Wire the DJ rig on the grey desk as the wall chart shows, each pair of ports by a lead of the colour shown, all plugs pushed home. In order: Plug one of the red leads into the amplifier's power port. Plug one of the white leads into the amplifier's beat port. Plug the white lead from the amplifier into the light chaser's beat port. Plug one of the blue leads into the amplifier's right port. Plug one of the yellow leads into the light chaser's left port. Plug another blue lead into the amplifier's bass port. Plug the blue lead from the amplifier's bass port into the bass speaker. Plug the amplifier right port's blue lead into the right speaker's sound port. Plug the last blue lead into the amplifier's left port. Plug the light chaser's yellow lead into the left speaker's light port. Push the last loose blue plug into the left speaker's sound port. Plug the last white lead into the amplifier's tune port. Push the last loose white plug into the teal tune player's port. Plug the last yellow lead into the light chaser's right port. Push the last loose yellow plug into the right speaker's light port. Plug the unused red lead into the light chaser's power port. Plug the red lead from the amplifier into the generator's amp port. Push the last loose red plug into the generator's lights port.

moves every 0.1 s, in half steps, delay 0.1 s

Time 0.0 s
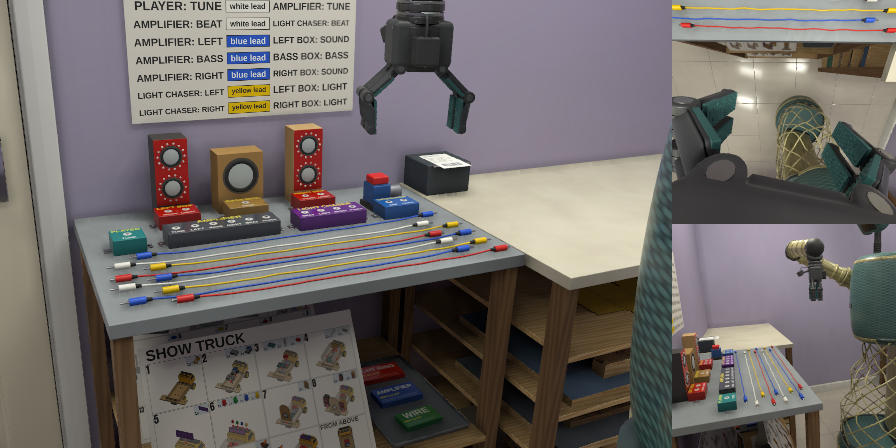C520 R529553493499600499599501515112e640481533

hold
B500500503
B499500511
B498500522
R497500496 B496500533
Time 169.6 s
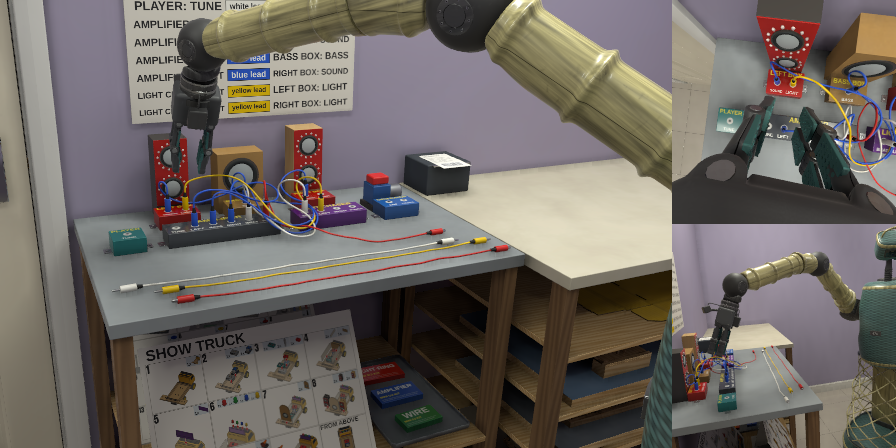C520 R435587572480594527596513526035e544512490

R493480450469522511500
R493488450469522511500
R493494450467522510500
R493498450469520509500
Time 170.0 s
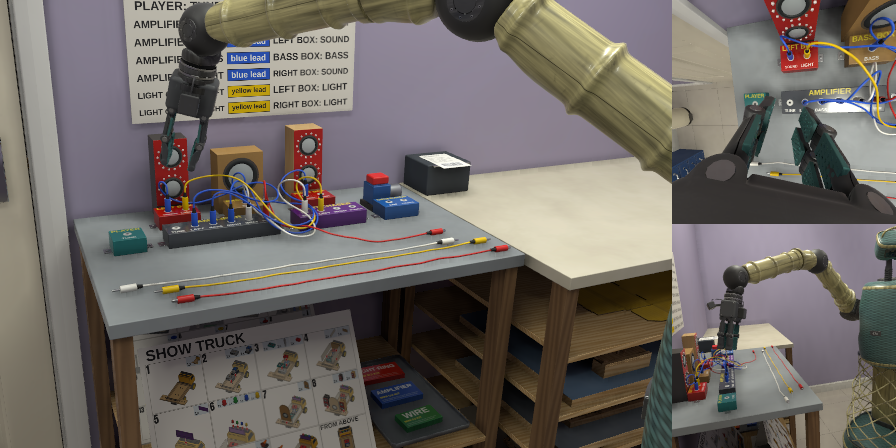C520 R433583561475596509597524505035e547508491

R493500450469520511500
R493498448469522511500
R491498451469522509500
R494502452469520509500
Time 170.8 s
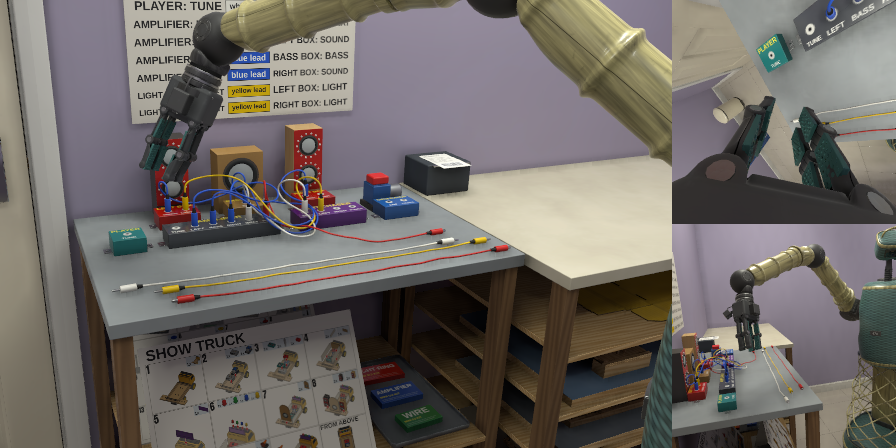C520 R430582540459588478587531462035e555501495

R496506454469520509500
R496510456469522509500
R497520460469522511500
R498528466469520511500e530504544
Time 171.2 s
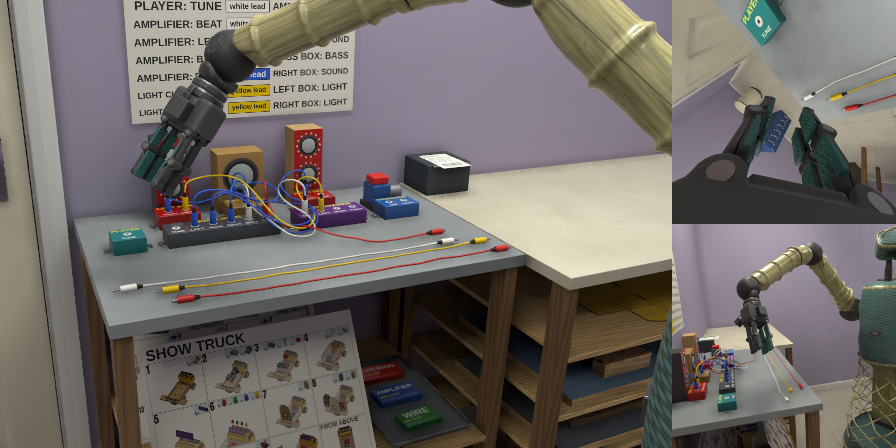C520 R429584529448579467577526442035e560498498

R499536472469520511500e529512552
R500540476471522511500e528516554
R500542476471522511500e526522558
R500544476469520511500
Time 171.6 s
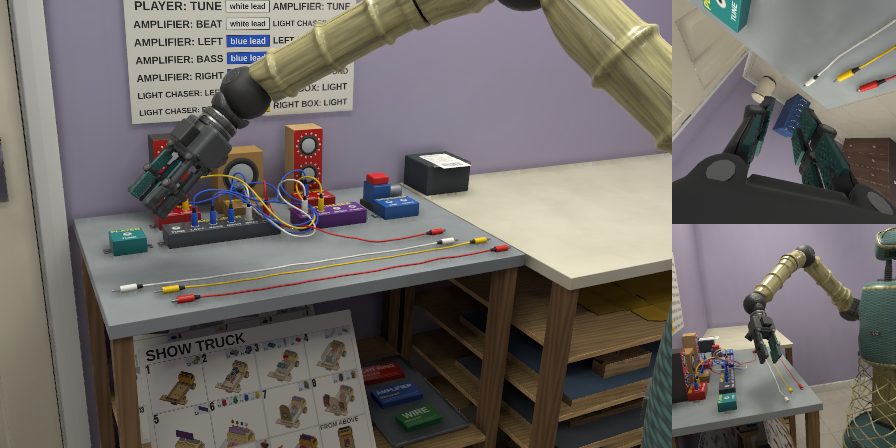C520 R429592523436566460564517425035e566499508

R500546478469520511500
R501548480471520509500
R503548479475518508500
R502548477481514507500
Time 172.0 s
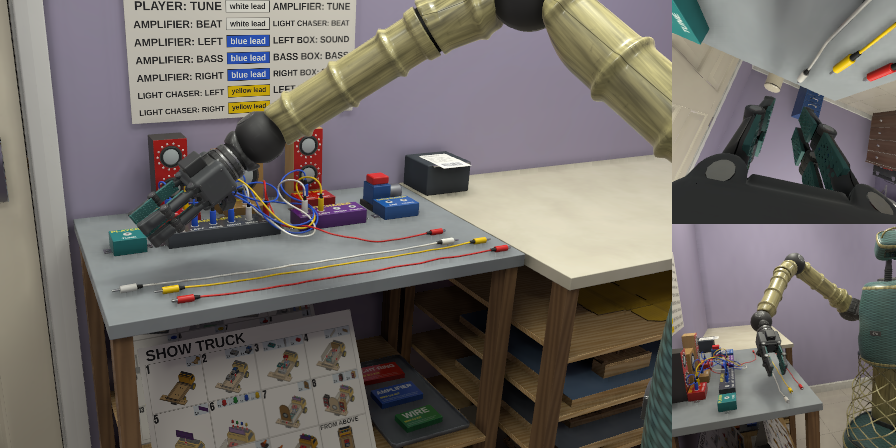C520 R429602518426552458551504414035e572507522

R501544480489508506500
R499534484
R500518490
R501504494500500500500
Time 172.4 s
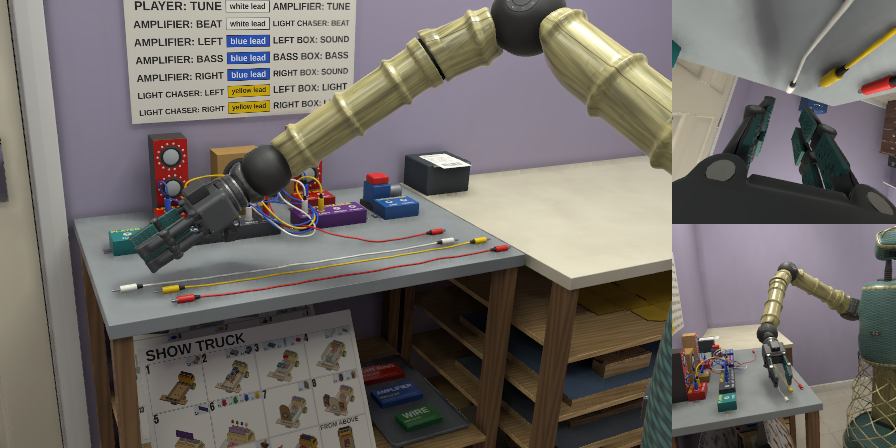C520 R429610514422547459546499411035e574517532

hold
hold
R498500498
hold
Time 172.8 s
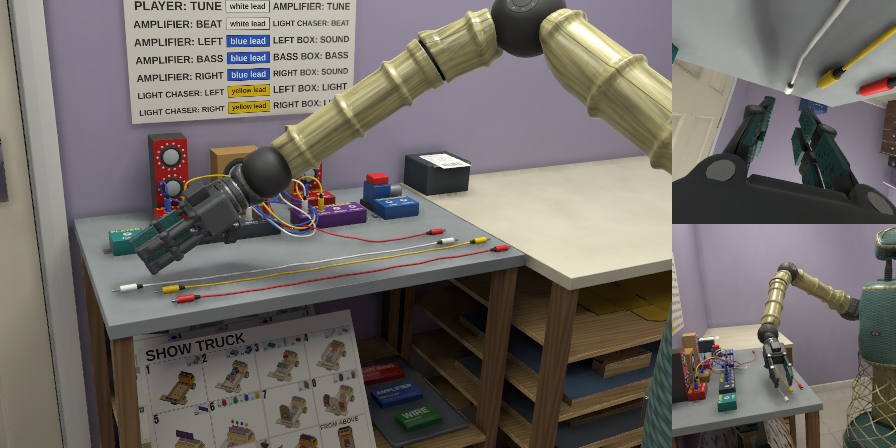C520 R429610514422547459546499411035e574518533

R493506495500500500486
R483518493
R476528490
R476526490
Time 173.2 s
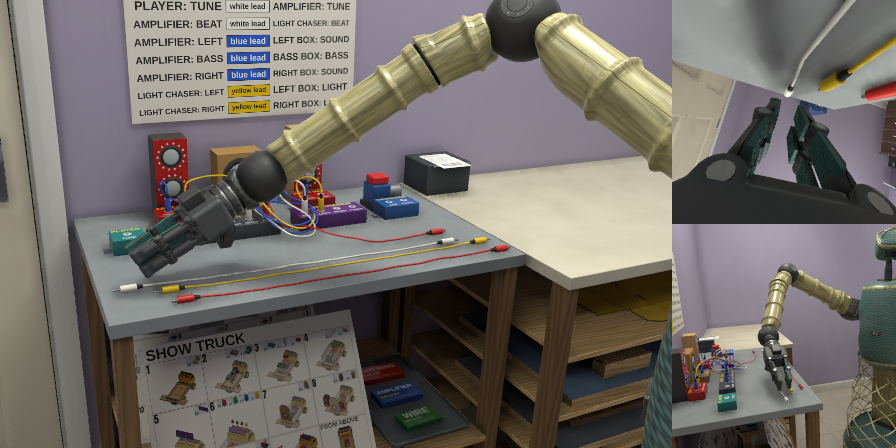C520 R426613513422547459546499411020e572519532

R485520495
R494516499
R498512500
R500510498
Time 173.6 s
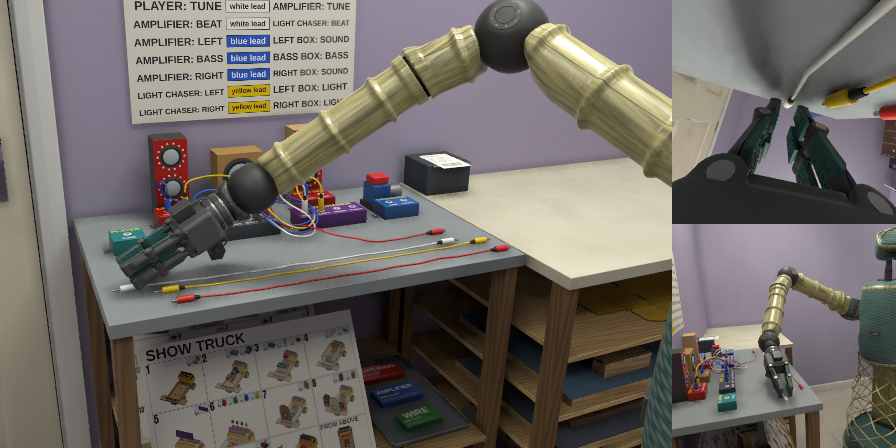C520 R424617512422547459546499411021e569524532

R500508498
R500506498
hold
R500502500
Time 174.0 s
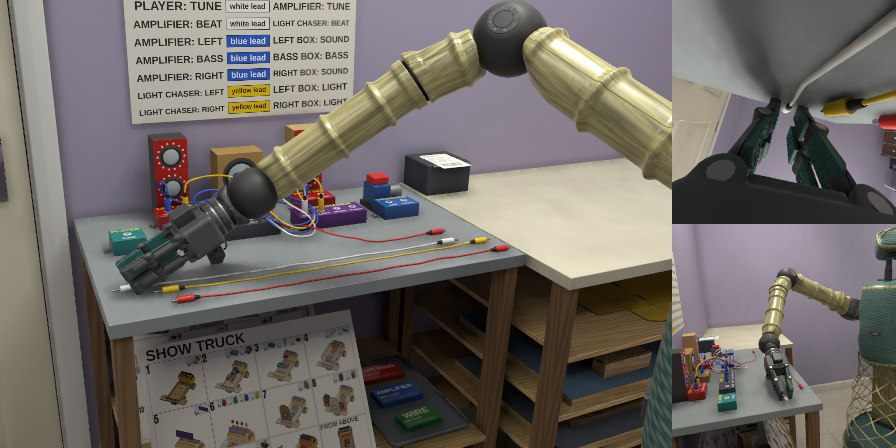C520 R424619512422547459546499411021e568525533

R500502500500498500479
hold
hold
R502500500
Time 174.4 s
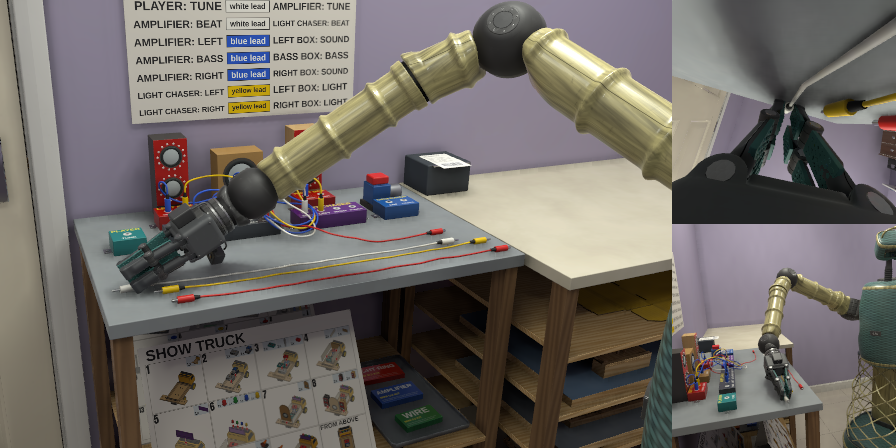C520 R424619512422547458547499412011e568526533

hold
hold
hold
R505482503502500500500
R509462507504498499500
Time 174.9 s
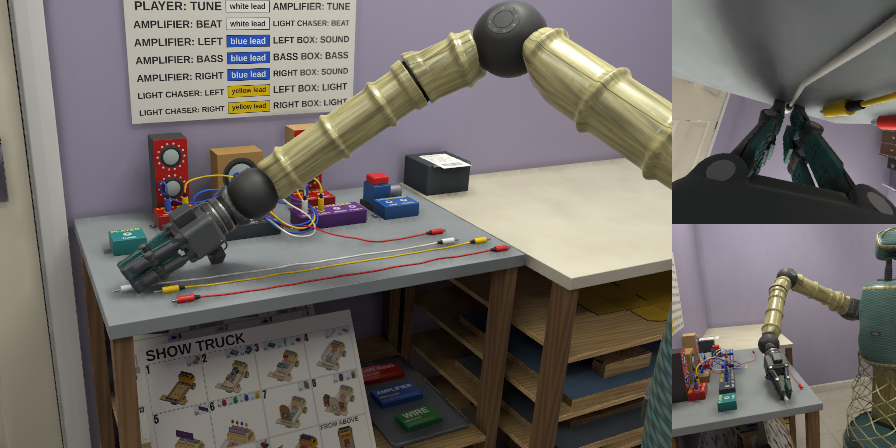C520 R424619512422547458547499412011e568525533

R510446508513492496500
R508440511523484492500
R504440511529480489500
R503444516530478487500
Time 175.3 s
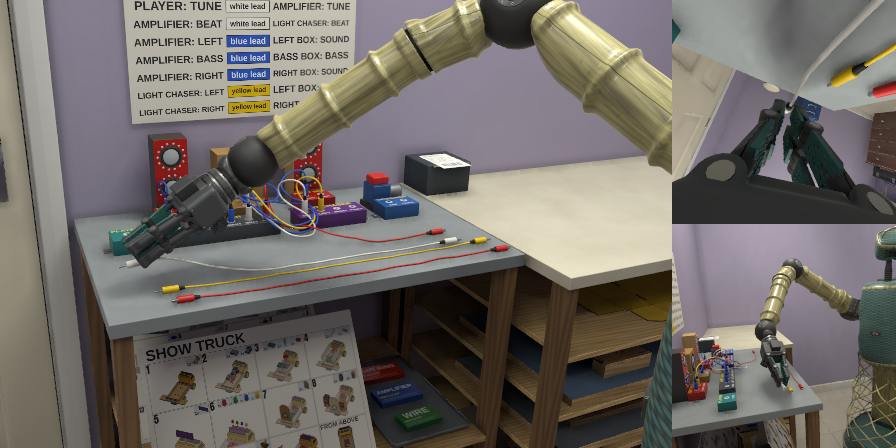C520 R426607514427554458554508416011e568514525

R501448520532478488500
R501450518532478488500
R501452518532478488500
R499450516532478488500
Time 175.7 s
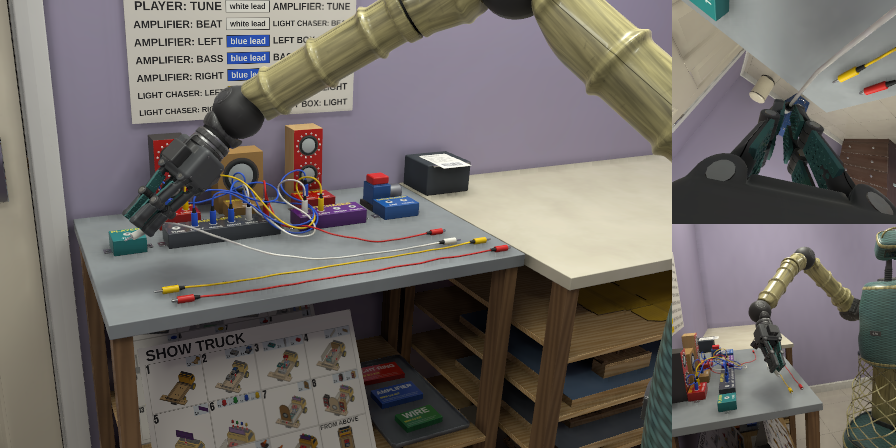C520 R427596518439569461568521430011e563502508

R498452514531478489500
R501452516531478489500
R501456520531478489500
R502458524532478488500
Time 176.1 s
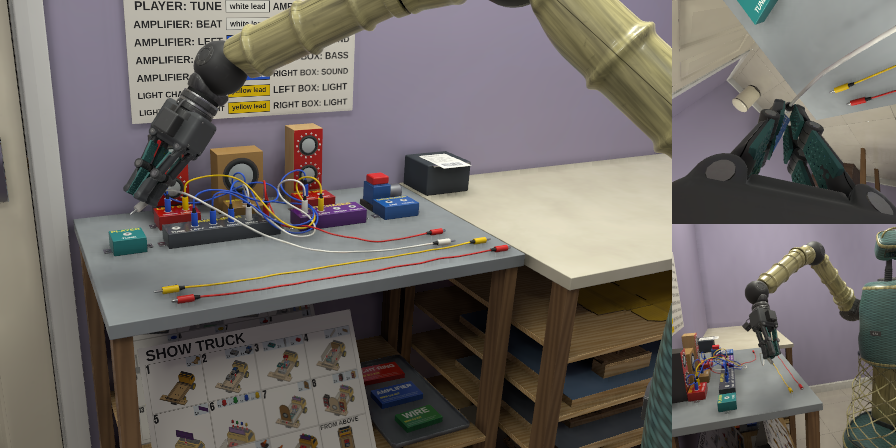C520 R427586522451582469581529448011e559497496

R505470530532478488500
R508480535531478489500
R509490539531478489500
R507496541531478489500
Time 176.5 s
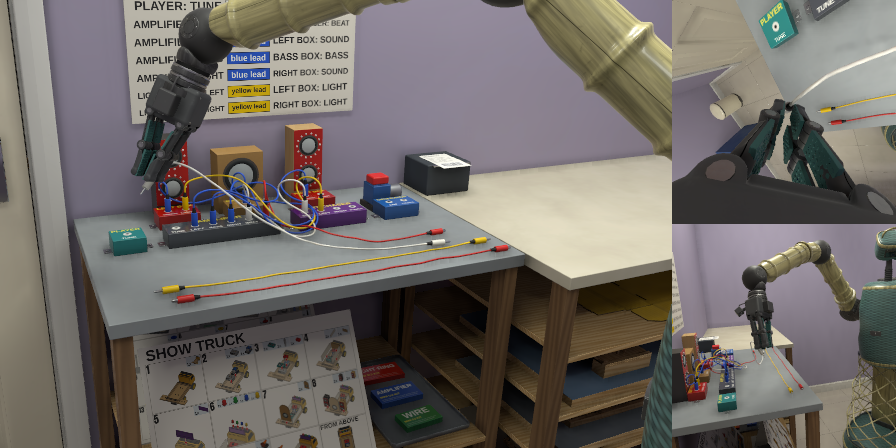C520 R428580530462591482590532470011e555497488

R509500541532478488500
R509500541532478488500
R511500541531478491500
R511504543531478491500
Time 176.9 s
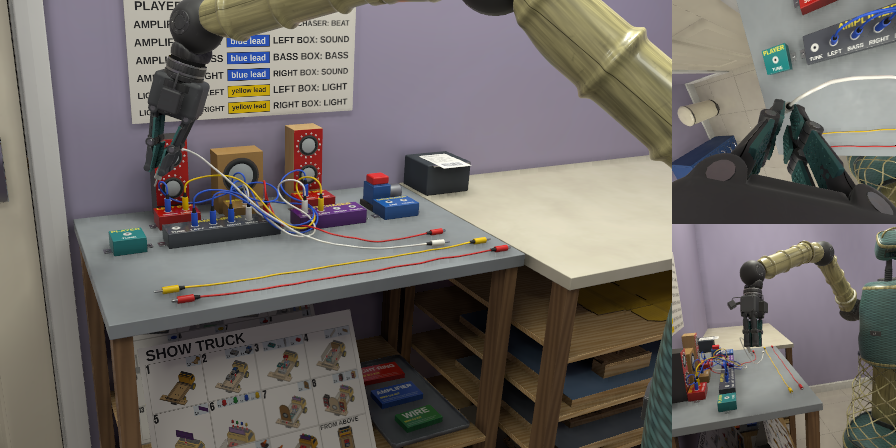C520 R430580539471596498596529493011e551500484

R512504545532478488500
R511506541532478488500
R506514537531478489500
R504524536531478489500
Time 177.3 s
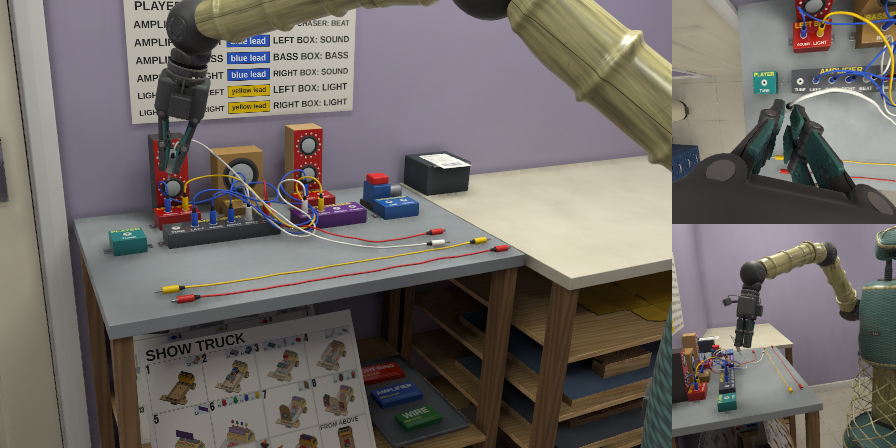C520 R433581548477596516597520515011e549501481

R501536530533478490500
R496544523533478490500
R496548521531478491500
R494552521527482491500
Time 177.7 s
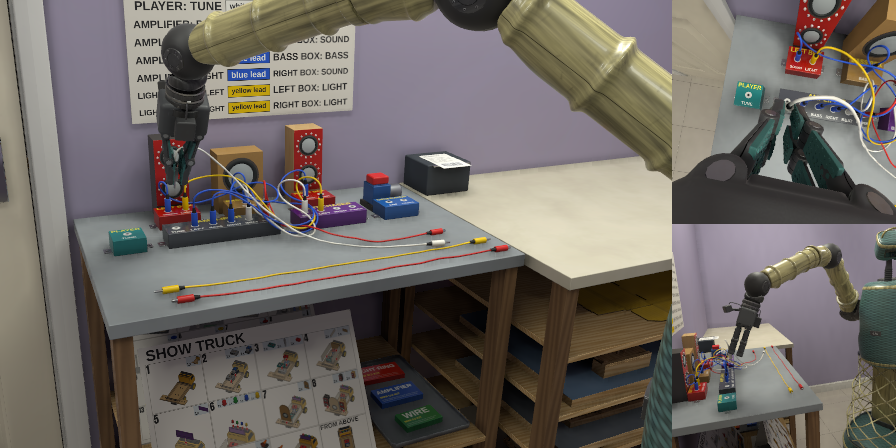C520 R433589555480592534594507534011e544504476

R496550521517488495500
R495538517
R495520509502498500500
hold
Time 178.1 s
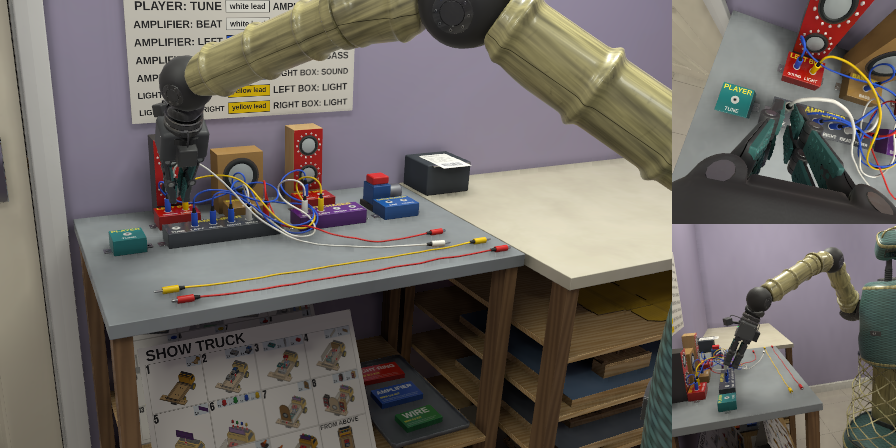C520 R432598559480589542591500542011e540509474

hold
hold
hold
hold
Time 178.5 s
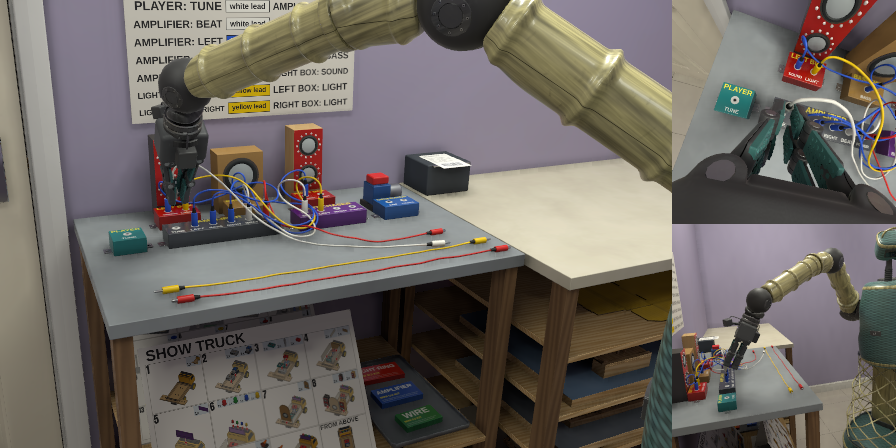C520 R431598559480588542591500542011e540510474

R502500502
R502502502
R502516500
R500532500
R500538500
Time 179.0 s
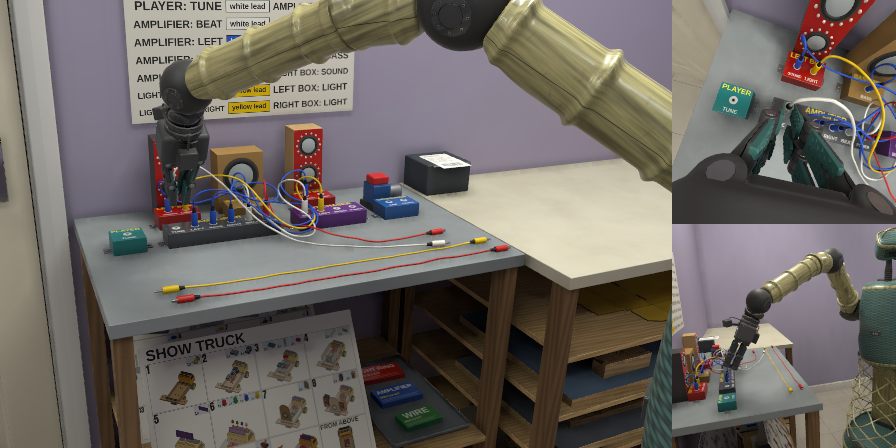C520 R432600560480588542591500542011e540510474

R500536500
R502528498
R502520498
R500514498
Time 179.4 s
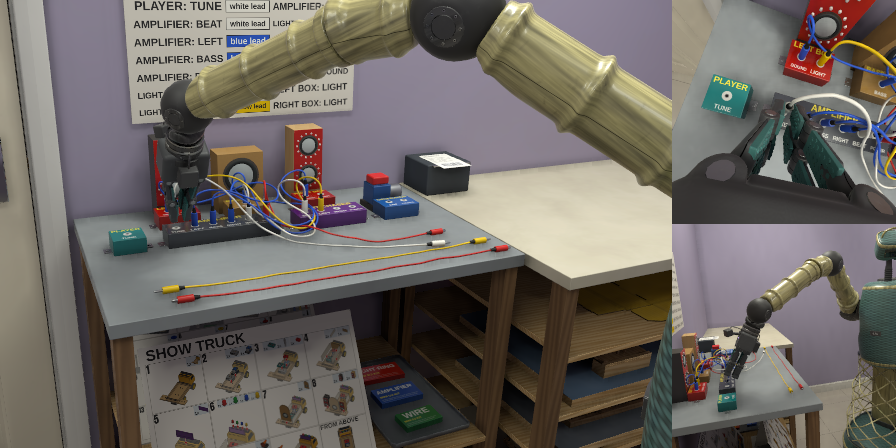C520 R432608560480588542591500542011e538513474

R500510498
R500510498
R500508500
R500506500
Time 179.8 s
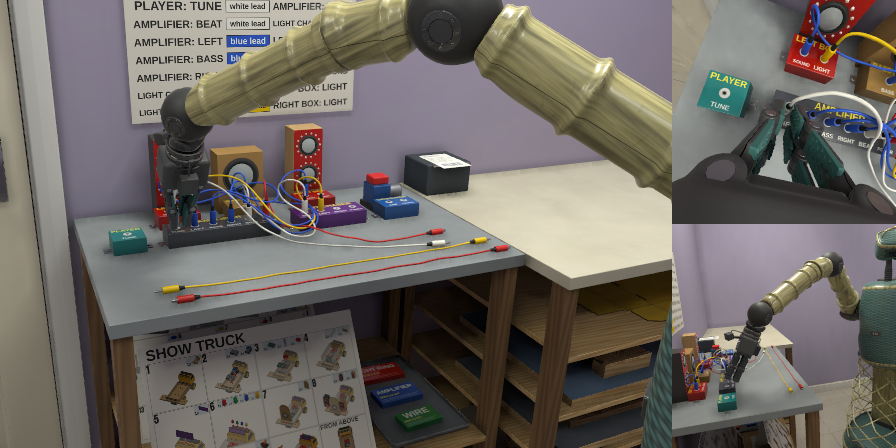C520 R431610559480588543591500542011e537514474

hold
hold
R500512500
R500520500
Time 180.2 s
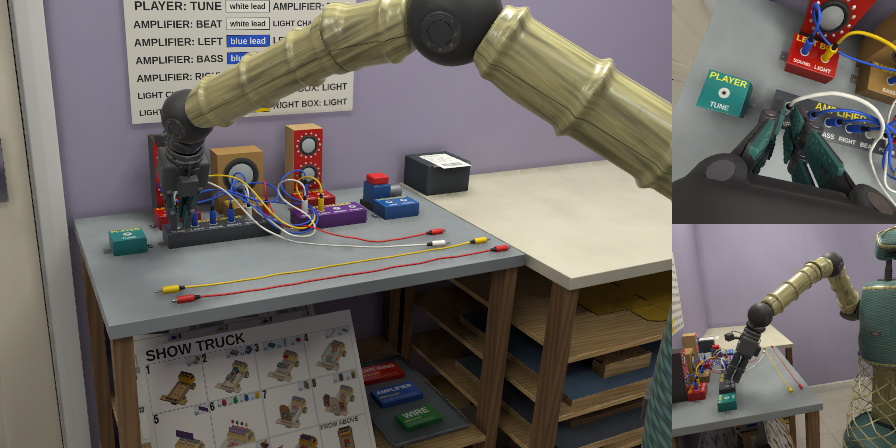C520 R431611559480588543591500542011e537514474

R500526500
R500526500
R500524500
hold
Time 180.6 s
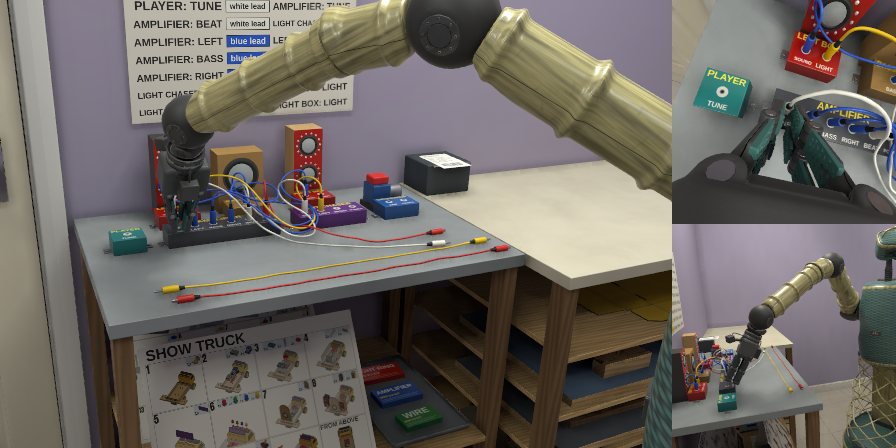C520 R431613559479587544591500542011e536515473

R500506500
R500498500
R500496500
hold
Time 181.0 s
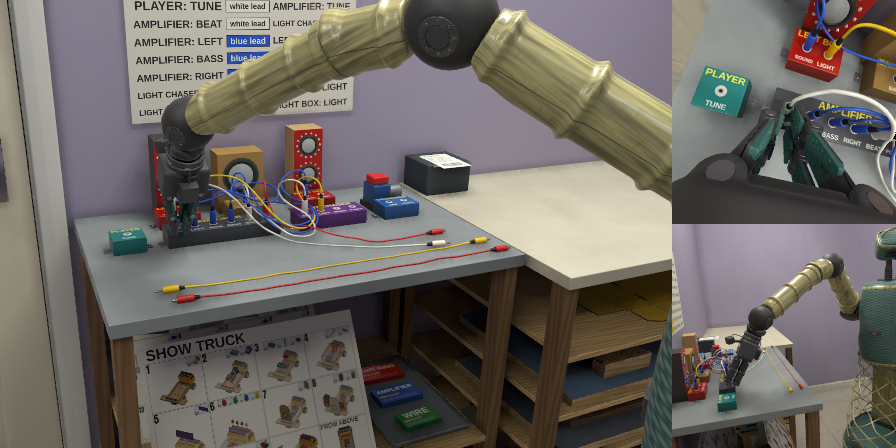C520 R431613559480588543591500542011e536516474

hold
R500496500500500500513
hold
hold
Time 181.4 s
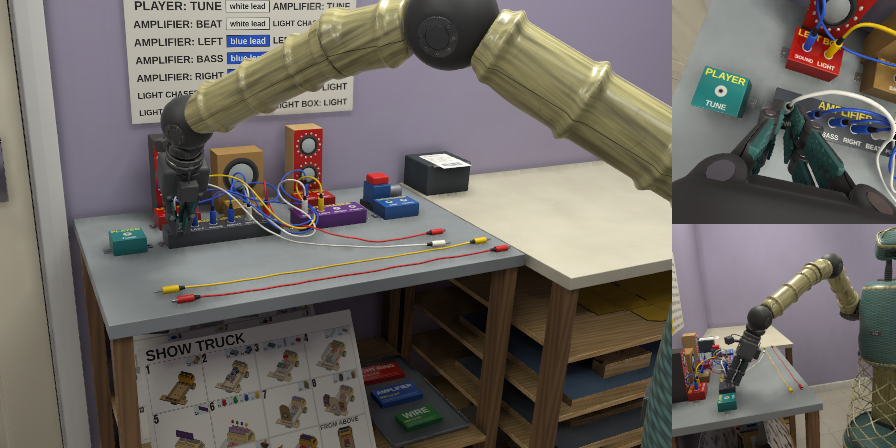C520 R431613559480589542591500542017e536516475

hold
R505490495
R510470486
R514446473500498498500
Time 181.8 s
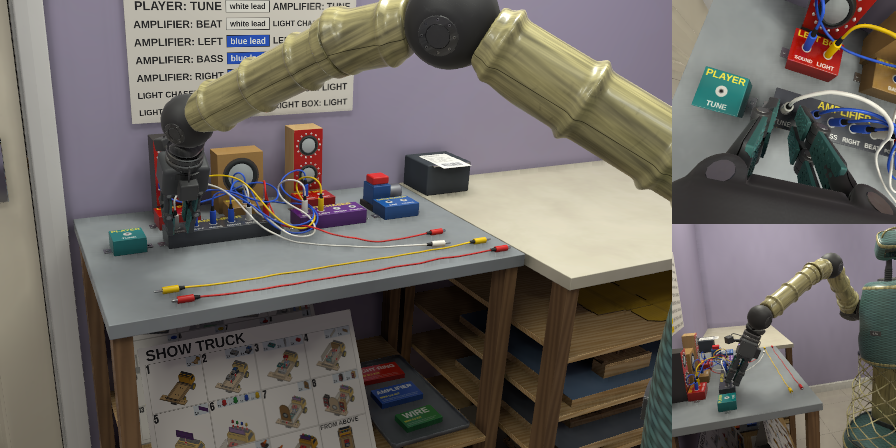C520 R432612559480589542591500542024e537515474

R516426465497496492500
R520418464491490485500
R525416467488484476500
R538424475487480472510
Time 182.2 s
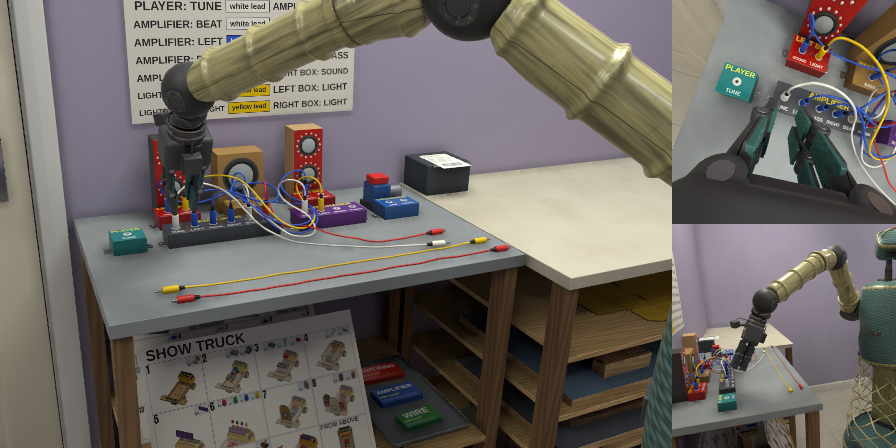C520 R435598552483591539589496546024e542505471

R559440488485480470500
R577460501485480470500
R587478509484478468500
R590490513484478468500
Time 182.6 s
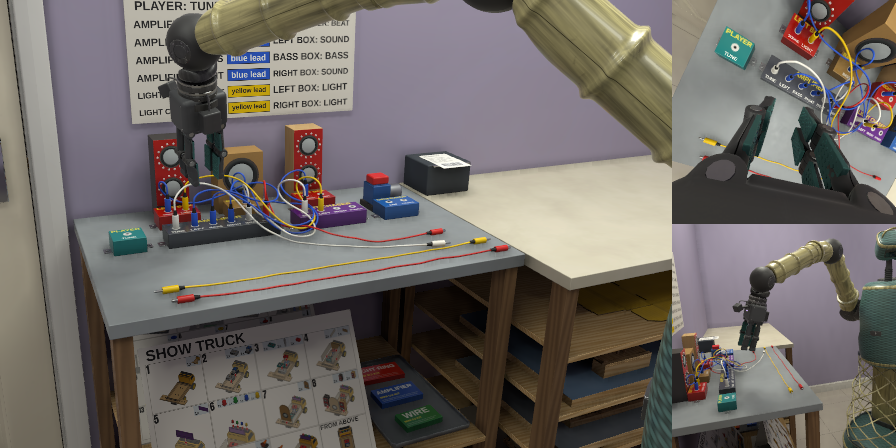C520 R447584549498596528579484560034e549497475

R588496515484480468500
R590498515486480468500
R590498515486480468500
R590498515484480468500
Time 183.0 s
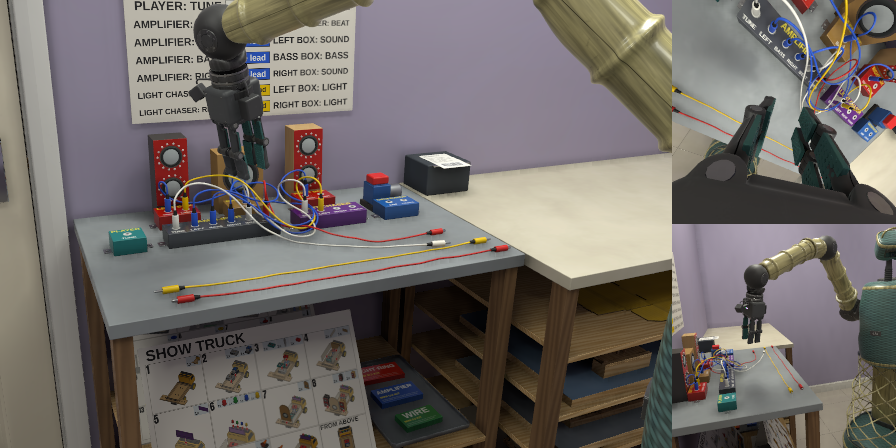C520 R466583552516597520563475574034e556492481

R590498515485480470500
R588498517487480470500
R586498516486480468500
R586500514486480468500
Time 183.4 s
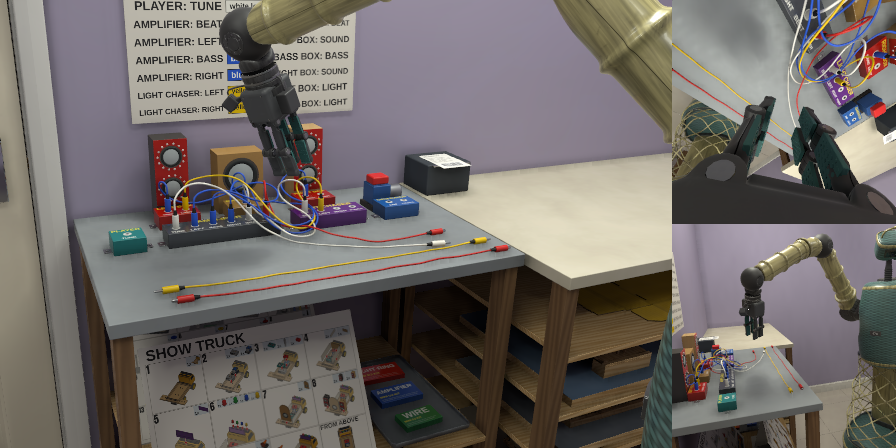C520 R486582556534593514544472585034e562489486

R586500516484480468500
R586498516484478468500
R586500514486478468500
R583502512486480468500e517494513
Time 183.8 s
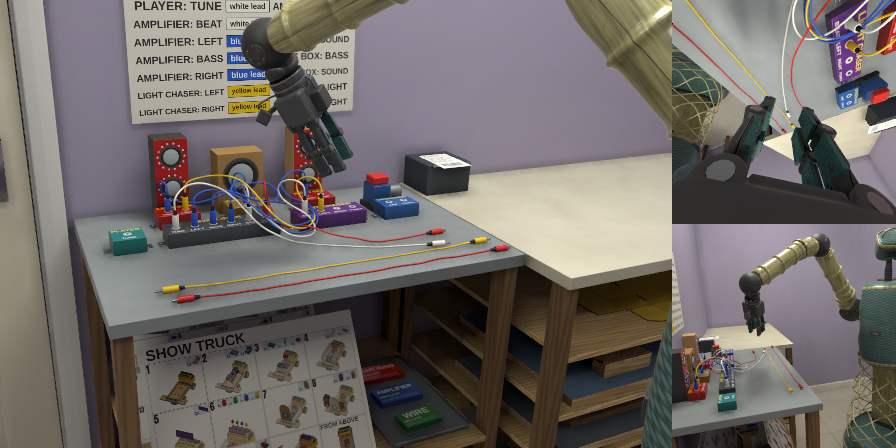C520 R504582559552585511523474594034e566487489

R581502512486480468500
R582508514487480470500
R580518515487478470500
R571534512486478468500
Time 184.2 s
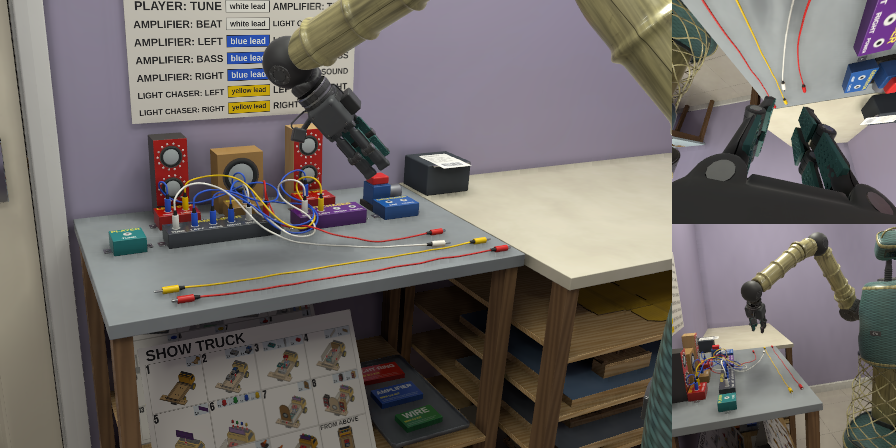C520 R522583562568573513503480598034e569485491

R559554510486480468500
R549568512487480470500
R544572511487480470500
R542568507488484476500e475536523
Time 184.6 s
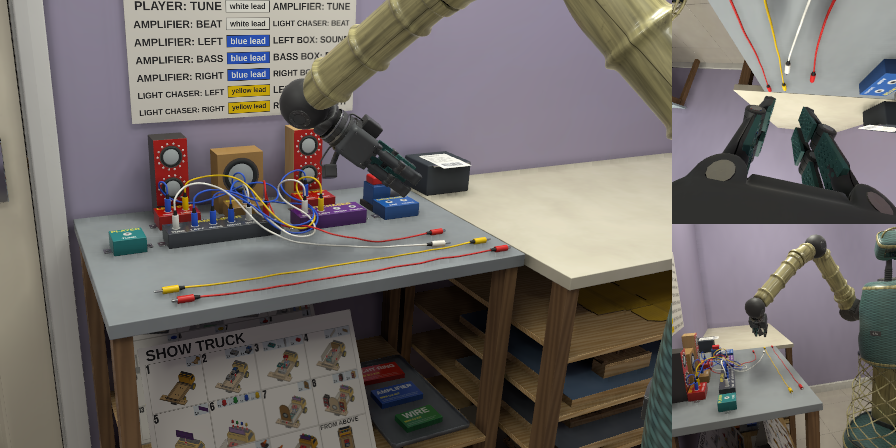C520 R535594565580557518484492598034e566489494

R535562504493488485500e483530521
R529552503497494492500
R520538501
R512524500
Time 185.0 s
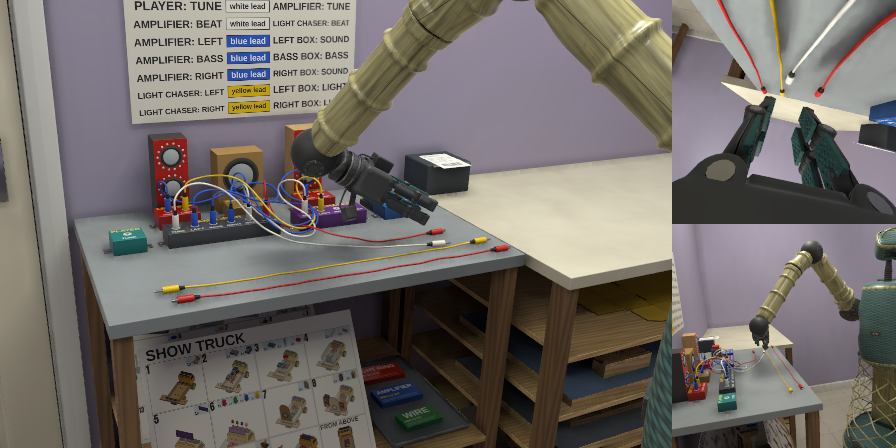C520 R543607566585548522474501597034e562496498

R506510499500498500500
hold
R498498498500500500500
hold
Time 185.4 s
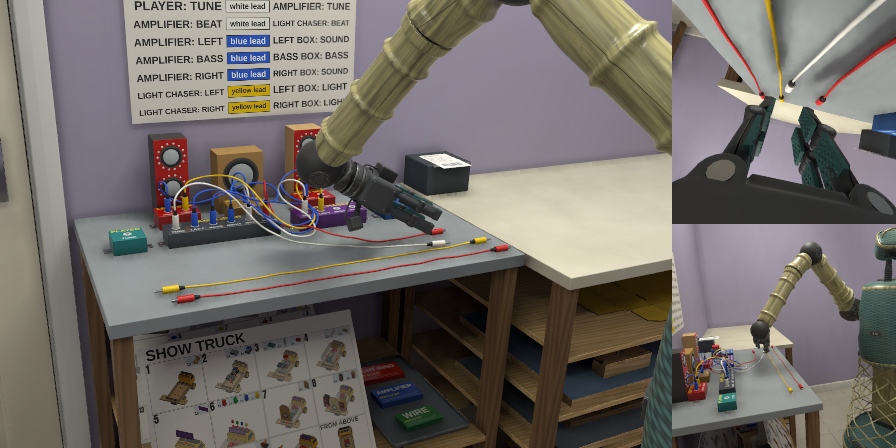C520 R545610566585547523474501596034e561497499

R500500500
R508506501500500500486
R519518503
R523528504
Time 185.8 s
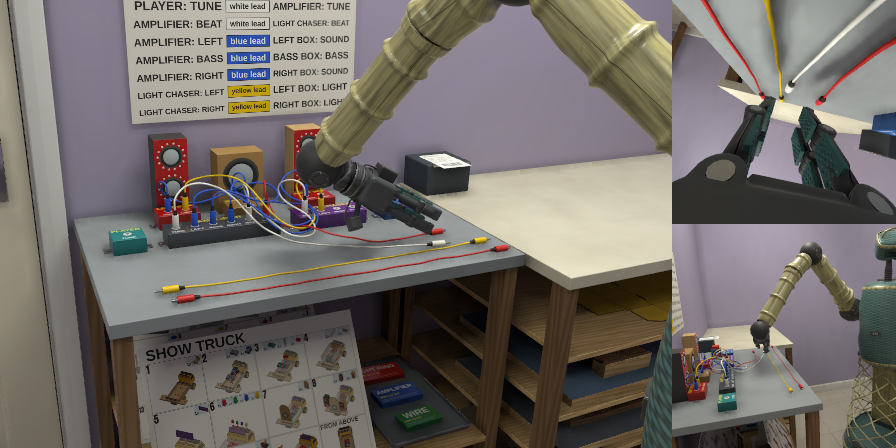C520 R546611566585547523474501597034e561497499

R521526504
R516522501
R508516501
R502514500
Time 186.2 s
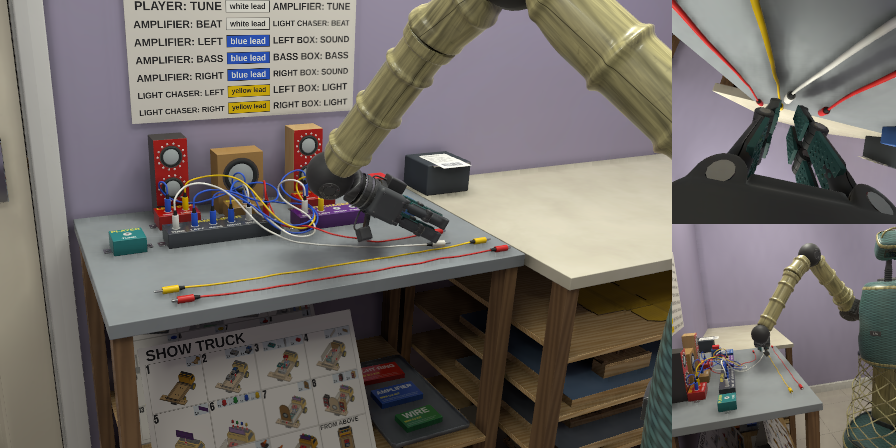C520 R550616567585547523474501597020e561499501

R500512500
R500508500
R500504500
R500506500
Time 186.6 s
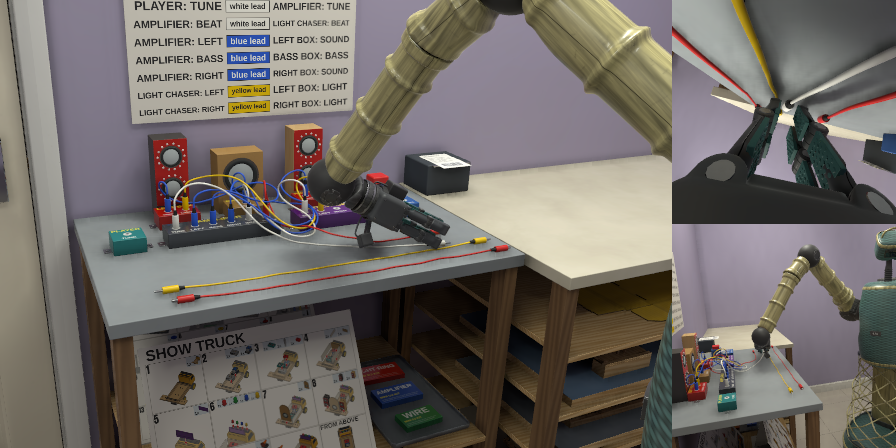C520 R550619567585547523474501597020e560500501

R500506500500500500480
hold
hold
R498504502500500502500
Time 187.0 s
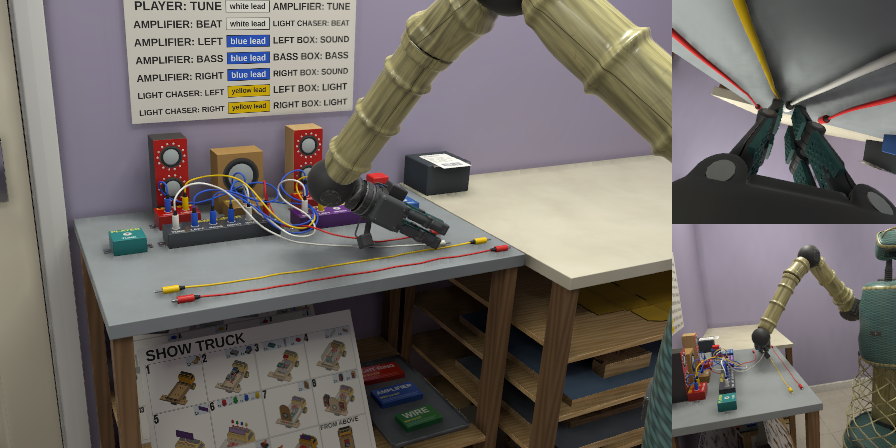C520 R550619567586547522474502597011e560501502

hold
hold
hold
hold
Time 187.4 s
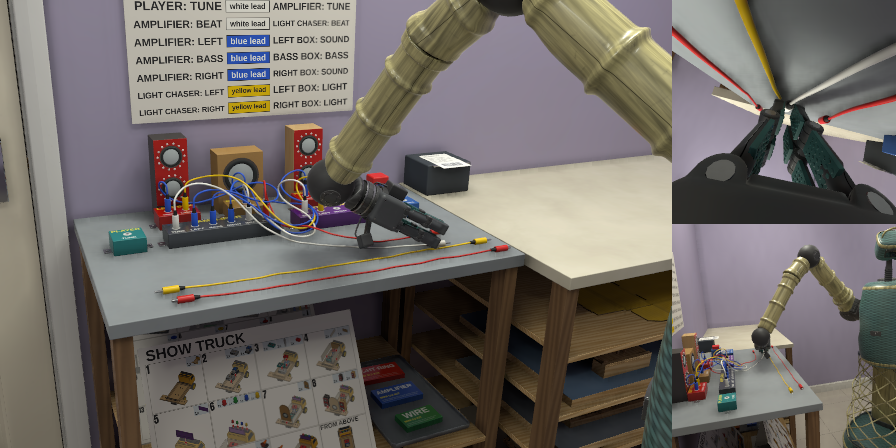C520 R550619567585547522474502597011e560501502

hold
hold
hold
R494486499
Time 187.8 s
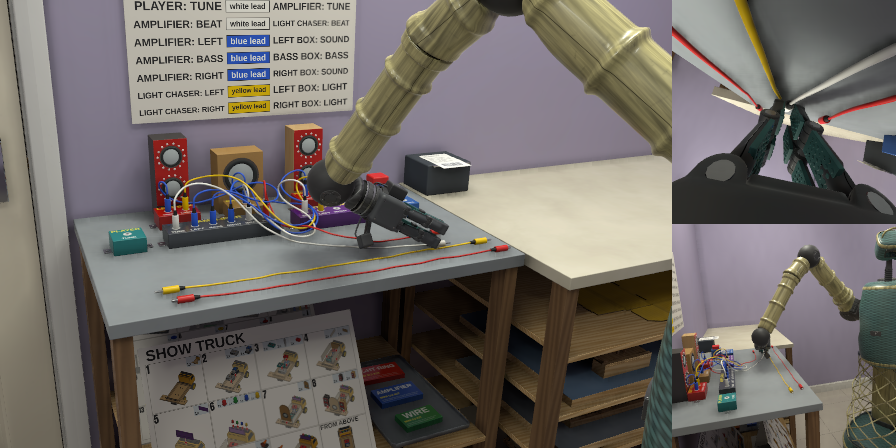C520 R550619567586547522474502597011e560501502

R487466498
R481444495503502506500e520468488
R479428494506506509500
R471414495507512517500
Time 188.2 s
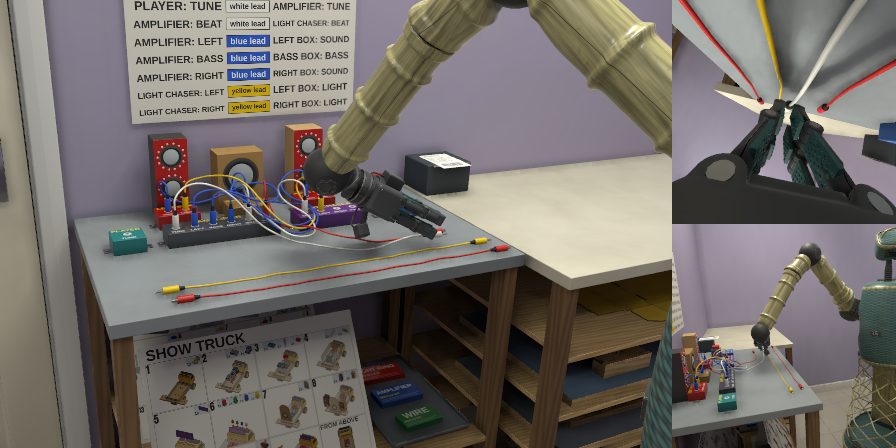C520 R548613566585548522474500597011e562497500

R462406494510518523500
R458402493513520526500
R454408492513520526500e537460481
R442424492513522526500
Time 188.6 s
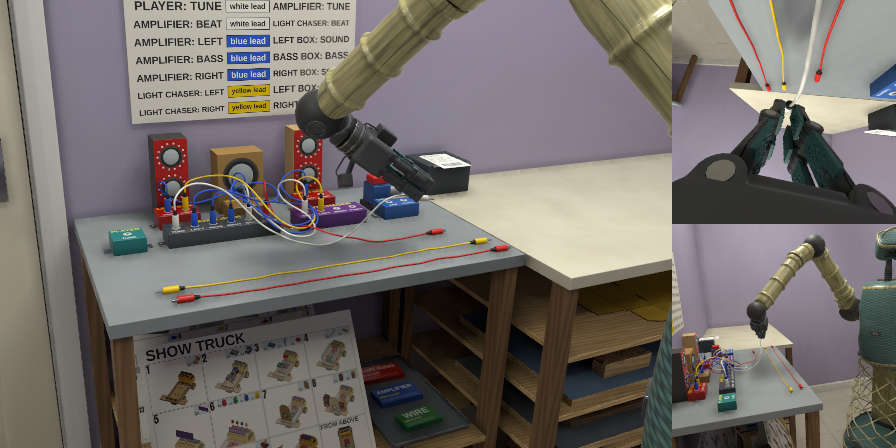C520 R540593565578560517486490599011e570486494

R427444490513522526500
R412470487513520526500
R406488484513520528500
R404498486513520528500
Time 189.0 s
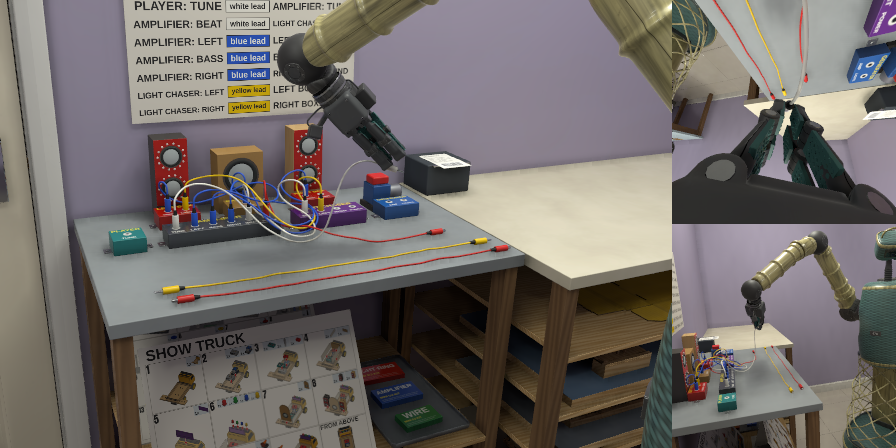C520 R525580563567574512505479598011e572483491

R404500486513520528500
R402500484513520528500
R402500483513518530500
R402502483513518530500
